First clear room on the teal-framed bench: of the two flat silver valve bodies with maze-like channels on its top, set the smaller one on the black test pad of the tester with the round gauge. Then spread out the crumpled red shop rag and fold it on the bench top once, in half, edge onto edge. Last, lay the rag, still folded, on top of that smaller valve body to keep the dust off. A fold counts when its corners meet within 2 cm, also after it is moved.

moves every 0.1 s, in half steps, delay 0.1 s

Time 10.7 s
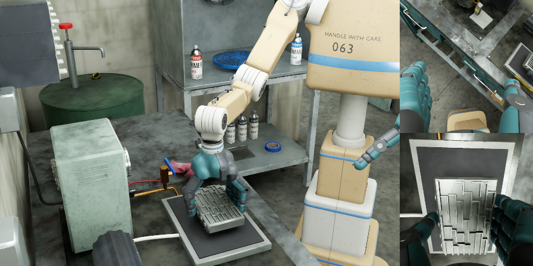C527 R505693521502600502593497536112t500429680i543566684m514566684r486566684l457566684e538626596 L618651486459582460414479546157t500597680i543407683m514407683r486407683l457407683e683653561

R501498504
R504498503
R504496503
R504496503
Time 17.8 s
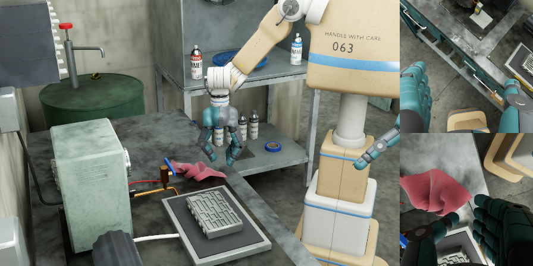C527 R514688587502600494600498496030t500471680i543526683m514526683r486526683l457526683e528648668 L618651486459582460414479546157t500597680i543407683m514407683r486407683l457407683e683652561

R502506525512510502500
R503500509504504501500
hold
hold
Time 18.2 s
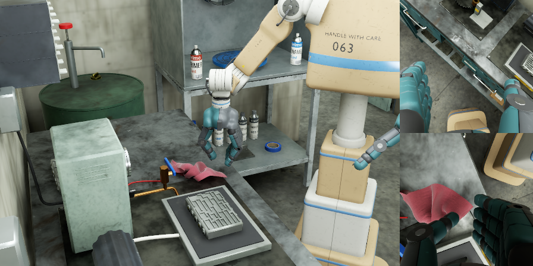C527 R514690591500600500599500489030t500471680i543526683m514526683r486526683l457526683e530649668 L618651486459582460414479546157t500597680i543407683m514407683r486407683l457407683e683652561

hold
hold
R502498500
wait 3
R504518501
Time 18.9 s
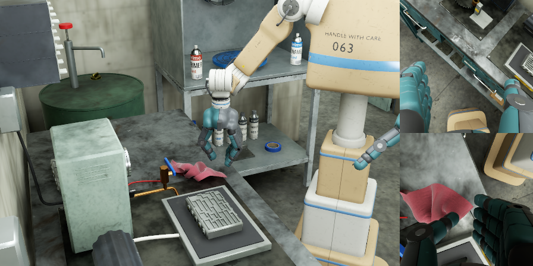C527 R514690591500600500599500490030t500471680i543526683m514526683r486526683l457526683e530649668 L618651486459582460414479546157t500597680i543407683m514407683r486407683l457407683e683652561

R504540501
R502552500
R502550500
R502546498
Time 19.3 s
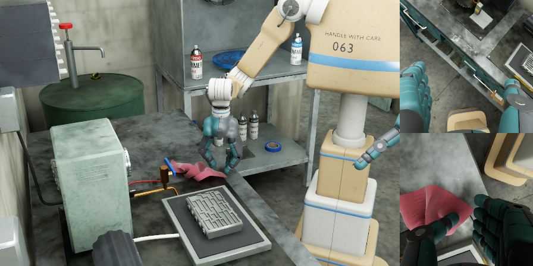C527 R514699591500600500599500489030t500471680i543526683m514526683r486526683l457526683e534652668 L618651486459582460414479546157t500597680i543407683m514407683r486407683l457407683e683652561

R502538498500500502500
R504520501
hold
R504510503
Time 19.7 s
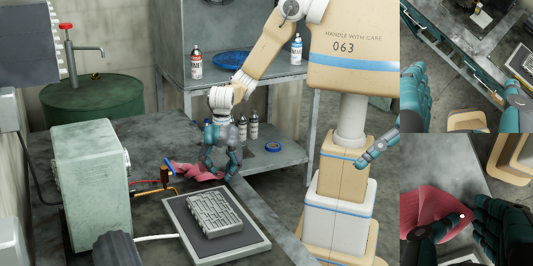C527 R514705591499600500599501489029t500472680i543526683m514526683r486526683l457526683e539655667 L619651486459582460414479546157t500597680i543407683m514407683r486407683l457407683e683652561

hold
Rt500498501
R504506503
R504504503t500499501i500498500m500498500r500498500l500498500
R502502502t500501500i500499500m500499500r500499500l500499500
R497502504t500507498i500497499m500497499r500497499l500497499
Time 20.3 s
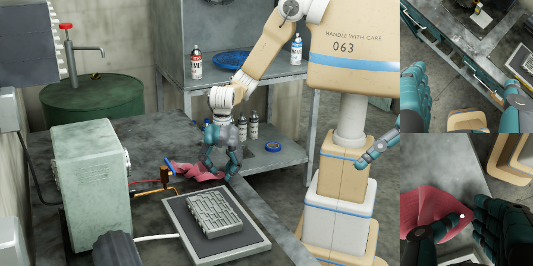C527 R514705591499600500599501489028t500472680i543525683m514525683r486525683l457525683e539655668 L619651486459582460414479546157t500597680i543407683m514407683r486407683l457407683e683652561

R495500503t500515495i500494498m500494498r500494498l500494498
R495500503t500520492i500491497m500491497r500491497l500491497
R495498503t500519493i500491498m500491498r500491498l500491498
R495498503t500519493i500491498m500491498r500491498l500491498
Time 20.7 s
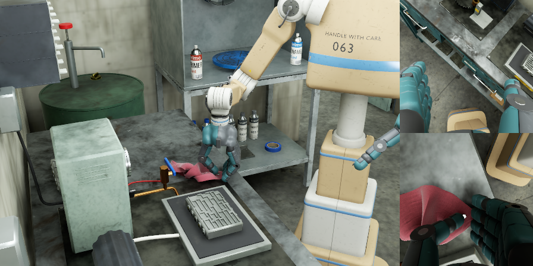C527 R512705591500600500599500489008t500485675i543519681m514519681r486519681l457519681e538655668 L618651486459582460414479546157t500597680i543407683m514407683r486407683l457407683e683652561

R497498504i500492498m500492498r500492498l500492498
R495500503t500510496i500493498m500493498r500493498l500493498
R496498501t500508498i500494499m500494499r500494499l500494499
R496500501t500507498i500494499m500494499r500494499l500494499
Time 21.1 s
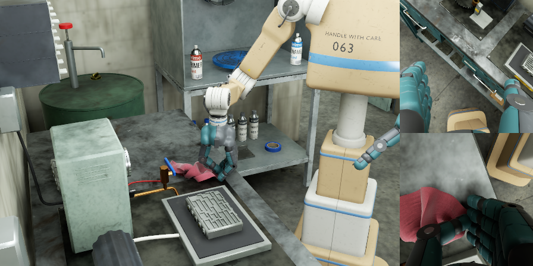C527 R511706591500600500599500489000t500497671i543512680m514512680r486512680l457512680e537654668 L618651486459582460414479546157t500597680i543407683m514407683r486407683l457407683e683652561

R498500502
R498502502t500509497i500494499m500494499r500494499l500494499
Rt500509496i500494498m500494498r500494498l500494498
Ri500494498m500493498r500494498l500494498
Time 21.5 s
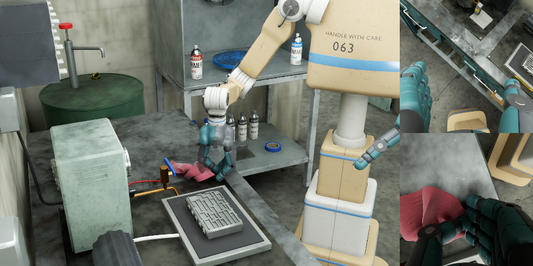C527 R510705591500600500599500490000t500497673i543510681m514510681r486510681l457510681e536653668 L619651486459582460414479546157t500597680i543407683m514407683r486407683l457407683e683652561

Rt500510495i500493498r500493498l500493498
R499502504
Rm500493498
Rt500511495i500493498r500493498l500493498
R502496502500500500500
R502480502
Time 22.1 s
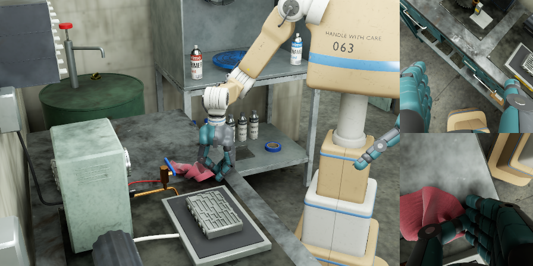C527 R510705591500600499599500490000t500496673i543509681m514509681r486509681l457509681e535653668 L619651486459582460414479546157t500597680i543407683m514407683r486407683l457407683e683652561

R502462502502500500500t500512494i500492497m500492497r500492497l500492497
R502446502
R502438502
R499436504500500498500t500491507i500500502m500500502r500500502l500500502
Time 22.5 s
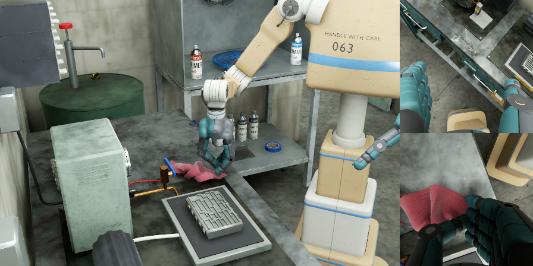C527 R510697591500600500599500490000t500497673i543509682m514509682r486509682l457509682e532651668 L618651486459582460414479546157t500597680i543407683m514407683r486407683l457407683e683652561

R499460504t500492507i500499502m500499502r500499502l500499502
Ri500498501m500498501r500498501l500498501
Rt500498501i500498499m500498499r500498499l500498499
R504496501500502500500t500505498i500496498m500496498r500496498l500496498
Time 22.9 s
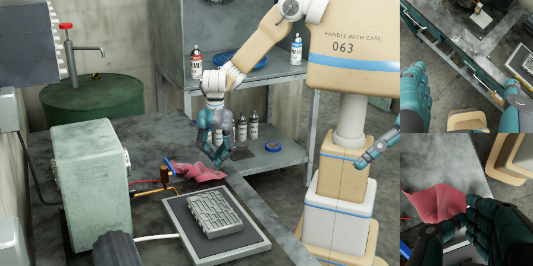C527 R509691592501600500599499490000t500490679i543509684m514509684r486509684l457509684e527647669 L618651486459582460414479546157t500597680i543407683m514407683r486407683l457407683e683652561

R504496499500512500500t500499499i500502499m500502499r500502499l500502499
R503498496500524500500t500485502i500515501m500509500r500509500l500515501
R503500494500534502500t500478502i500518501m500524501r500524501l500519501
R505502493500538502500t500474502i500516500l500516500
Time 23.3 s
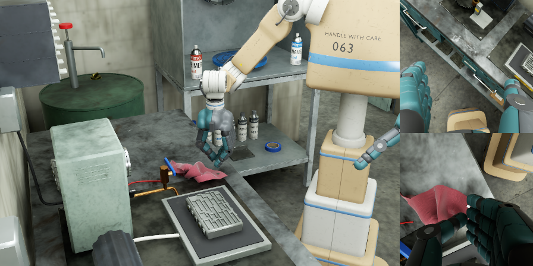C527 R509691591501600500597499478002t500486679i543514683m514514683r486514683l457514683e527647668 L618651486459582460414479546157t500597680i543407683m514407683r486407683l457407683e683652561

R505502493500538500500i500516500m500516500r500516500l500516500
R503500492500540500500
R503500492500540500500
R505502495500538502500
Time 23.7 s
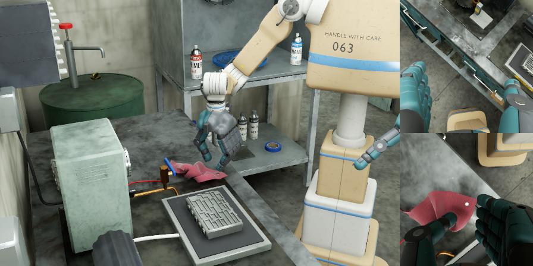C527 R510692589501600500587499450042t500465681i543533684m514533684r486533684l457533684e528649666 L618651486459582460414479546157t500597680i543407683m514407683r486407683l457407683e683652561

R505502495500538502500
R505502495500538500500
R503502494500538500500
R503504496500538500500
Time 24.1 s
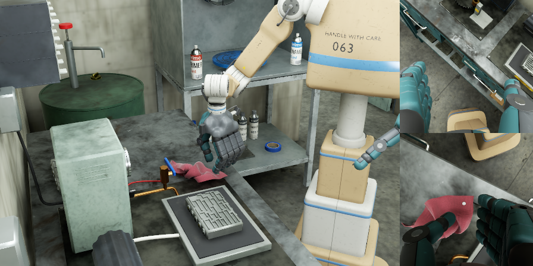C527 R510694587500600500569500427045t500463681i543534684m514534684r486534684l457534684e530650664 L618651486459582460414479546157t500597680i543407683m514407683r486407683l457407683e683652561

R503510494498532500500
R503516494498522502500
R505526497500512502500
R504534499500504500500
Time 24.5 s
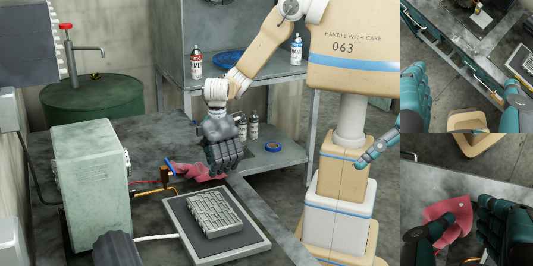C527 R510697586500600500552500415045t500463681i543534684m514534684r486534684l457534684e532651663 L618651486459582460414479546157t500597680i543407683m514407683r486407683l457407683e683652561

R504536501
R502532502
R502518502
hold
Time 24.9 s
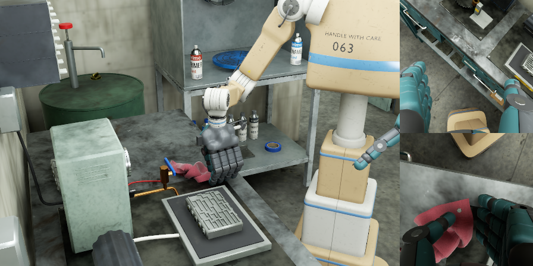C527 R510705586500600500551500414045t500463681i543534684m514534684r486534684l457534684e536654662 L618651486459582460414479546157t500597680i543407683m514407683r486407683l457407683e683652561

hold
hold
R504500501498500500500
R502500502496500499500t500503500i500498500m500498500r500498500l500498500
R501502504t500504499i500499500m500499500r500499500l500499500
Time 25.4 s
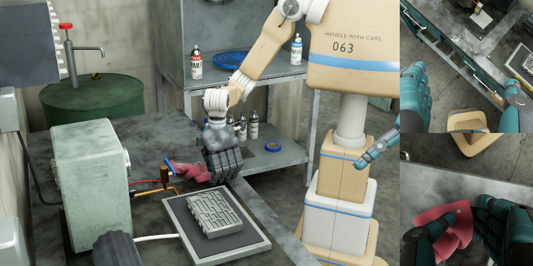C527 R511705586501600499551498414044t500463681i543533683m514533683r486533683l457533683e536654663 L618651486459582460414479546157t500597680i543407683m514407683r486407683l457407683e683652561

R499502506t500511497i500496499m500496499r500496499l500496499
R499500508t500518494i500492498m500492498r500492498l500492498
R498500510t500522493i500490498m500490498r500490498l500490498
R499500508t500521493i500490498m500490498r500490498l500490498
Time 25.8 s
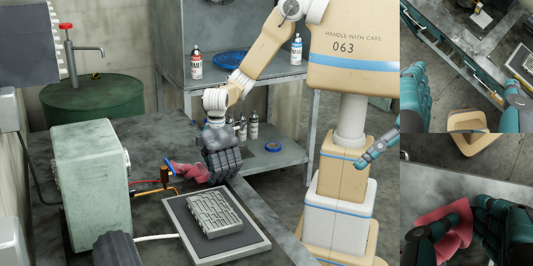C527 R510705587501600498551498414030t500473678i543529682m514529682r486529682l457529682e536654665 L619651486459582460414479546157t500597680i543407683m514407683r486407683l457407683e683652561

R499500506t500522492i500490498m500490498r500490498l500490498
R502500502t500521492i500492498m500492498r500492498l500492498
R502500500t500519492i500493499m500493499r500493499l500493499
R502500498t500518492i500494499m500494499r500494499l500494499
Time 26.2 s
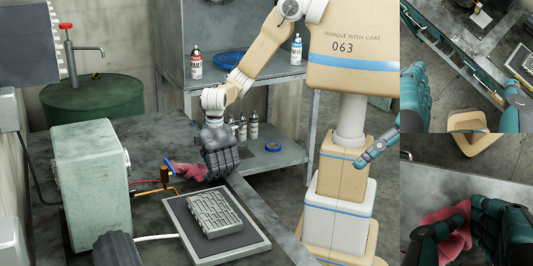C527 R509706589501600498551498414010t500482676i543518680m514518680r486518680l457518680e535653666 L618651487459582460414479546157t500597680i543407683m514407683r486407683l457407683e683652561

R504500499t500518493i500495500m500495500r500495500l500495500
R502500500i500496500m500496500r500496500l500496500
R502500500t500517493i500497500m500497500r500497500l500497500
R502500502t500514494i500496500m500496500r500496500l500496500
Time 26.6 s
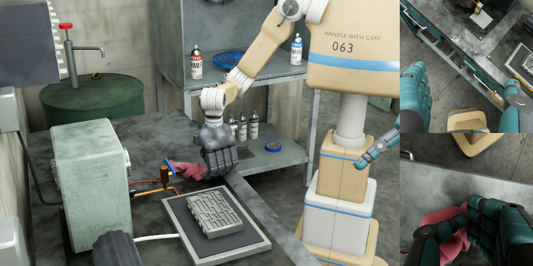C527 R508706590501600498551498414000t500490674i543513680m514513680r486513680l457513680e534653667 L619651486459582460414479546157t500597680i543407683m514407683r486407683l457407683e684652561

R501500506t500513495
R499502508i500495499m500495499r500495499l500495499
R498504510t500514494i500494499m500494499r500494499l500494499
R498504510i500493498m500493498r500493498l500493498 L504496503
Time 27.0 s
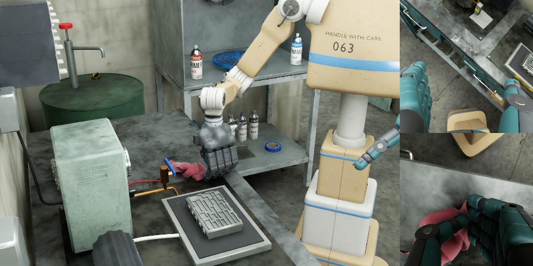C527 R508706590501600497551497414000t500491675i543513681m514513681r486513681l457513681e533652669 L619651486459582460414479546157t500597680i543407683m514407683r486407683l457407683e683652561

R499504508t500514493
Rt500515493i500493498m500493498l500493498
Rr500493498
hold
R499504506i500492498m500492498r500492498l500492498
R502494502500500500500t500516492
R499480504503500496500
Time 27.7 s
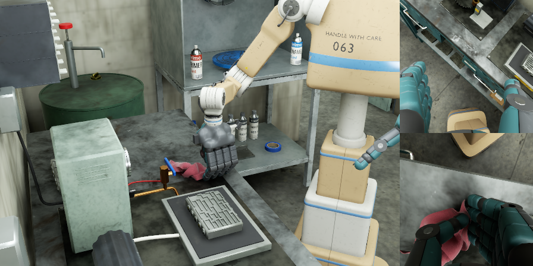C527 R508705590502600497551497414000t500491675i543513682m514513682r486513682l457513682e533652669 L619651486459582460414479546157t500597680i543407683m514407683r486407683l457407683e683652561

R499462504503500494500t500515492
R497448504501500492500t500511495i500494498m500494498r500494498l500494498
R499442506502500490500t500507498i500496499m500496499r500496499l500496499
R497432508500500488500t500506498i500497499m500497499r500497499l500497499
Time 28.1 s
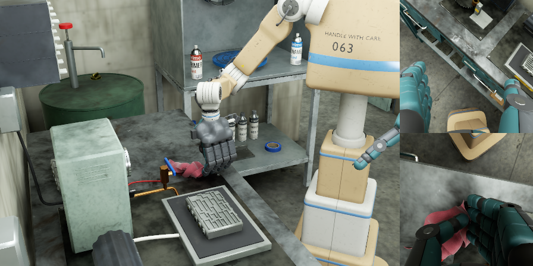C527 R507699591506600499551496414000t500491676i543512682m514512682r486512682l457512682e528648669 L618651486459582460414479546157t500597680i543407683m514407683r486407683l457407683e683652561

R494424509500500488500t500509496i500495498m500495498r500495498l500495498
R490412512498500488500t500512495i500494498m500493498r500494498l500494498
R487404518498500486500t500514493i500492497m500492497r500492497l500492497
R486400520497500481500t500517492i500491497m500491497r500491497l500491497
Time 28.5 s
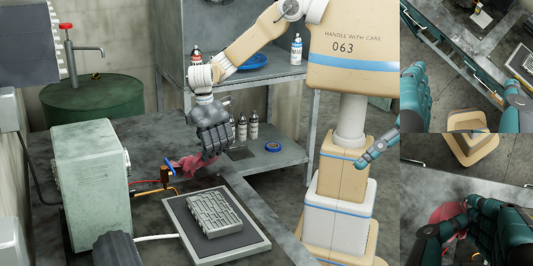C527 R506684593514599498551491414000t500491676i543513682m514513682r486513682l457513682e516636672 L619651486459582460414479546157t500597680i543407683m514407683r486407683l457407683e684652561

R486398520496500477500t500518490i500491496m500491496r500491496l500491496
R485398520496500475500m500491496r500491496
R484398522494500473500i500491496l500491496
R484400522495500471500
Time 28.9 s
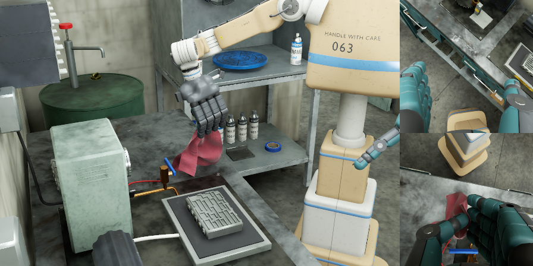C527 R503663597529596496549482415000t500491676i543512682m514512682r486512682l457512682e503613678 L619651486459582460414479546157t500597680i543407683m514407683r486407683l457407683e684652561

R485400520495500471500
R486402520496500473500
R488410520496500475500
R491428517495500479500t500518491
